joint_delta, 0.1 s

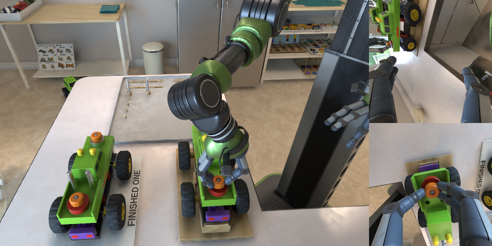R joints -19 52 35 34 -105 63, 655 33 1084, 2 -2 -100, 76 -65 3, 21, tips 0 -18 144, 12 20 146, -12 20 146. L joints -21 -41 145 0 -100 1, 298 141 1100, 65 -24 -72, -68 25 -69, 126, tips 0 75 145, 12 -74 147, -12 -74 147. Torso joints 831. Base. Camera 965 287 1567, -49 -61 -63, -78 63 0

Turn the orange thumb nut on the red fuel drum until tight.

R500499503500500503483t500528484i500473488m500474488 L500499500500500500500 B500500500
